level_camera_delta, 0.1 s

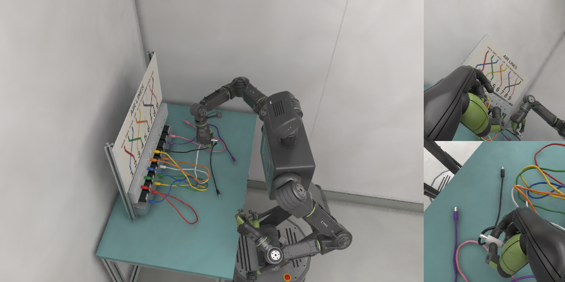R -25 1616 1347, 29 87 40, -7 44 -89, 1, tips 18 34 107, 18 56 110, 7 45 63, -10 43 55, -22 42 51. L 118 1497 869, -15 -9 98, 86 49 17, 17, tips 17 -25 106, 17 -69 108, 6 -44 75, -10 -40 66, -21 -39 59. Base. Camera 1746, -1 77 64, 100 2 0

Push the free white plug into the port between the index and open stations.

R492482498509531503499t504524482i507472476m500500500r500500500l500500501 L500500500500500500501t500500500i500500500m500500500l500500499
